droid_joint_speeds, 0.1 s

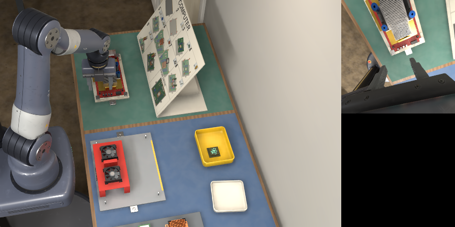R joints -49 26 104 0 50 -35, 303 280 919, 0 0 -100, 99 -11 0, 60. Torso joints 484. Base. Camera 236 -845 2269, 17 57 -80, 98 -21 6

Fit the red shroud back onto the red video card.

[0.52, -0.38, 0.57, 0.06, -0.23, -0.65, 0.46, 0.000, 0.000, 0.000, 0.00]
